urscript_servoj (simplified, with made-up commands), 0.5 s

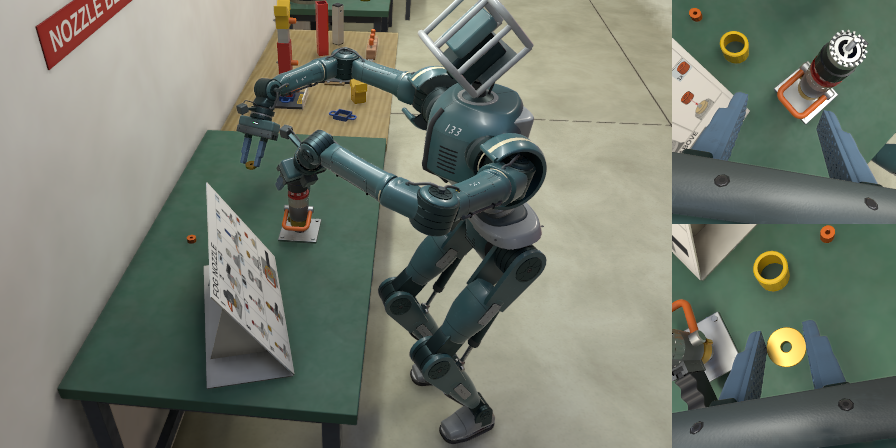R joints 97 59 -94 88 -74 57 -23, 580 -261 179, 40 44 -81, 75 -66 1, 33. L joints 103 32 -89 90 -66 59 -20, 519 4 261, 15 -63 -76, -97 -25 1, 62. Torso joints 341. Base. Camera 804 1318 1114, -23 -77 -59, -96 30 -1
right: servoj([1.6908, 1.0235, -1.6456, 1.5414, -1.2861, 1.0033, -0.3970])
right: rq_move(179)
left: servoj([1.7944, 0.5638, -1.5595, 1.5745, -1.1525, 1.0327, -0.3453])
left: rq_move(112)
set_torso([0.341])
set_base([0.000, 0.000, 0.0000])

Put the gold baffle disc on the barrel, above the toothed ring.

right: servoj([1.8509, 1.0235, -1.5866, 1.7930, -1.2381, 1.1443, -0.2328])
right: rq_move(253)
left: servoj([1.7940, 0.5638, -1.5600, 1.5745, -1.1533, 1.0320, -0.3452])
set_base([0.000, 0.000, 0.0004])
